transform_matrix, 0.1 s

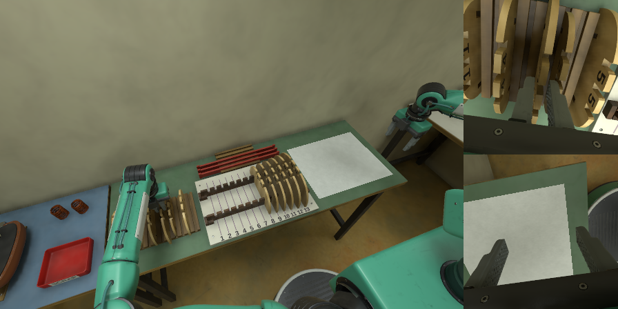R 493 -410 981, 0 0 -100, -100 1 0, 82. L 565 568 909, 0 -1 -100, -1 -100 1, 16. Base. Camera 106 392 1646, 63 -17 -76, -31 -95 -5
right matrix: -0.010 -1.000 -0.004 0.493 -1.000 0.010 -0.001 -0.410 0.001 0.004 -1.000 0.981; gripper: 0.082
left matrix: 1.000 -0.012 -0.003 0.565 -0.012 -1.000 -0.006 0.568 -0.002 0.006 -1.000 0.909; gripper: 0.016
base: 0.000 0.000 0.000

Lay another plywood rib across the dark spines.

right matrix: -0.010 -1.000 -0.004 0.493 -1.000 0.010 0.000 -0.410 0.000 0.004 -1.000 0.981
left matrix: 1.000 -0.012 -0.001 0.566 -0.012 -1.000 -0.006 0.567 -0.001 0.006 -1.000 0.899
